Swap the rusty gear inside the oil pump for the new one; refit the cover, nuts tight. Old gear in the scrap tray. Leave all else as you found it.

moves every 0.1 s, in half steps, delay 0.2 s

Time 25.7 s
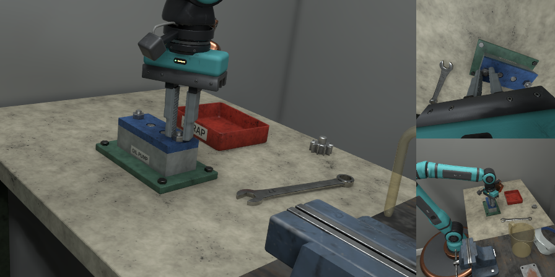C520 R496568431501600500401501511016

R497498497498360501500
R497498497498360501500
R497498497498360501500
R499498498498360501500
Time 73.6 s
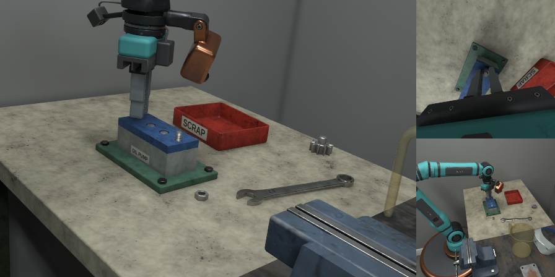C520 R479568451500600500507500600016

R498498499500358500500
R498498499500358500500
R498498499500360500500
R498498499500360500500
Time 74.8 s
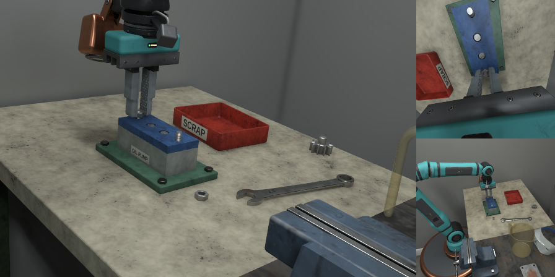C520 R479568451500600500432500427016

R499498498500360500500
R499498498500358500500
R499498498500362500500
R499498498499388498500
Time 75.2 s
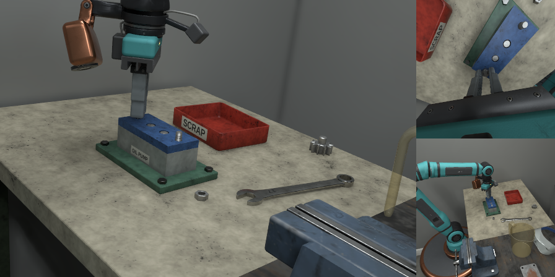C520 R479568451500600500507500400016

R499498498499420498500
R499498498499456498500
R499498498500480500500
hold
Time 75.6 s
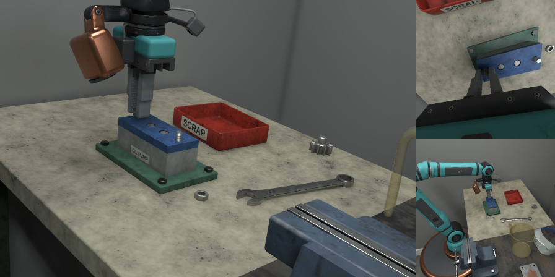C520 R479568451500600500564500423016

hold
hold
R499498498500516500511
R499498498500538500500
R500498500500576500500
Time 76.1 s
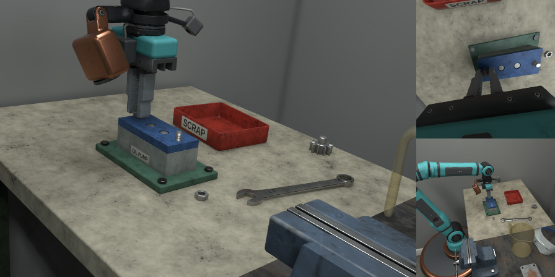C520 R479568451500600500568500427016

R500498500500608500500
R498498501500630500500
R498498499500638500500
R498498499500640500500
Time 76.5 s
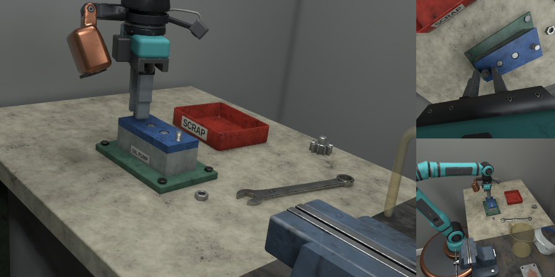C520 R479568451500600500530500405027

R499498498500642500500
R499498498500642500500
R499498498500642500500
R498498499500642500500
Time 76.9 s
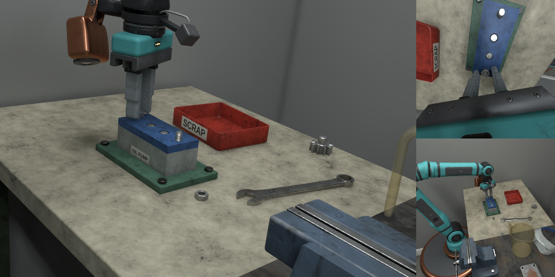C520 R479568451500600500451500413027

R498498501500642500500
R498498501500640500500
R500498500499640498500
R499498498499640498500
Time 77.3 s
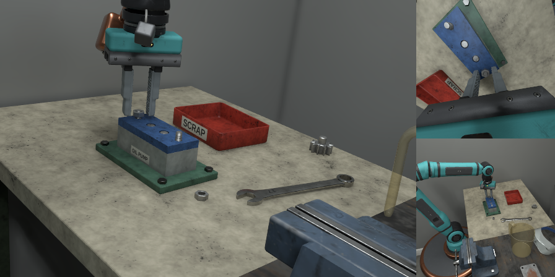C520 R479568451499600500403499477027

R499498498499642498500
R498498499502642499500
R498498499502642499500
R498498499500642500500
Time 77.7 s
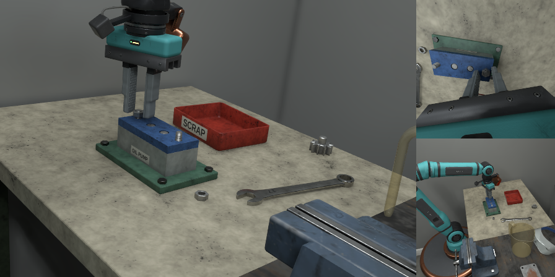C520 R479568451500600499417500556027

R499498498500640500500
R500498500500640500500
R500498500499640498500
R498498501498642499500
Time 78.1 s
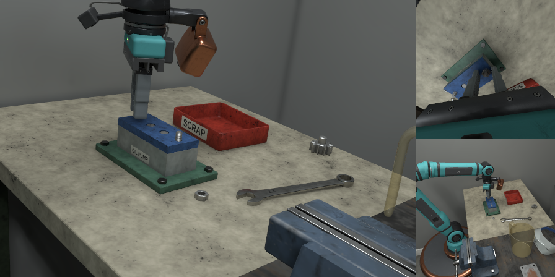C520 R479568451499600500485500599027

R498500499498642501500
R498500499500642500500
R499500498500636500500
R499498498500612500500
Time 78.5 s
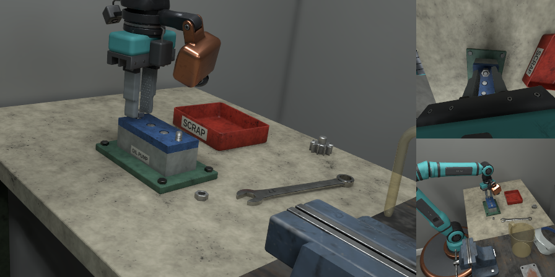C520 R479568451500600500562500578027

R500498500500580500500
R498498501500544500500
R498498501500520500500
hold
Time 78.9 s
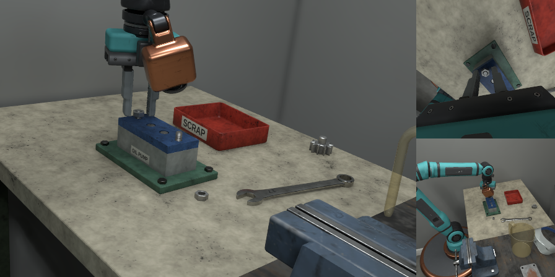C520 R479568451500600500597500525027

hold
hold
R499498498500484500473
R499498498500462500500
R499498498500424500500
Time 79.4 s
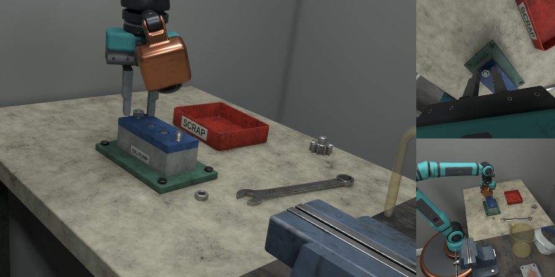C520 R479568451500600500597500522027

R499498498500392500500
R498498499500370500500
R498498499500360500500
R498498499500358500500
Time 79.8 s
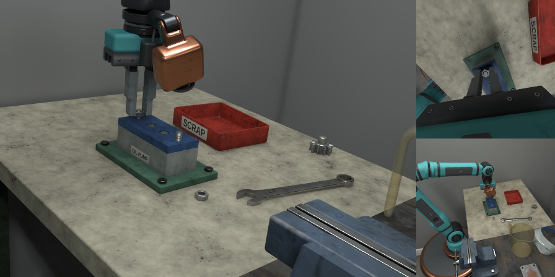C520 R479568451499600500578500562016

R498498499500358500500
R498498499502360499500
R498498499502360499500
R499498498500358500500
